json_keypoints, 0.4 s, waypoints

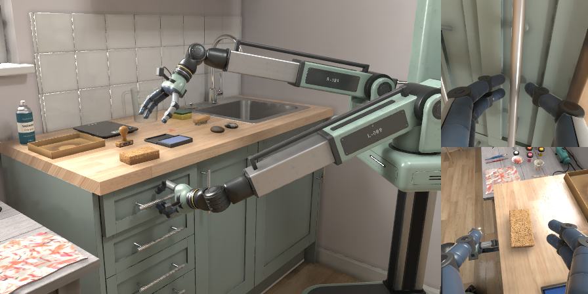R 812 -4 288, 54 41 -73, 61 -80 0, 96, tips 0 -57 145, 12 56 147, -12 56 147. L 799 55 32, 68 -68 -27, 19 -19 96, 27, tips 0 23 146, 12 -21 146, -12 -21 146. Camera 714 1321 566, -8 -96 -28, -100 8 0
{"right": {"points": [746.6, -53.6, 375.9, 776.7, 41.8, 288.0, 846.9, -50.4, 288.2], "thumb": [0.0, -57.1, 145.5], "index": [11.5, 56.2, 146.6], "middle": [-11.5, 55.7, 146.8]}, "left": {"points": [717.6, 136.7, 64.0, 803.5, 50.1, 54.8, 794.7, 59.0, 9.4], "thumb": [0.0, 23.3, 145.6], "index": [11.5, -20.9, 146.4], "middle": [-11.5, -20.9, 146.4]}}

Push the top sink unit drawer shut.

{"right": {"points": [746.5, -53.6, 375.9, 776.4, 42.1, 288.0, 846.9, -50.5, 288.2], "thumb": [0.0, -57.6, 145.2], "index": [11.5, 55.9, 146.5], "middle": [-11.5, 55.7, 146.4]}, "left": {"points": [731.8, 122.4, 62.1, 817.8, 35.7, 55.3, 809.5, 44.0, 9.5], "thumb": [0.0, 23.2, 145.8], "index": [11.5, -20.4, 146.3], "middle": [-11.5, -20.4, 146.3]}}
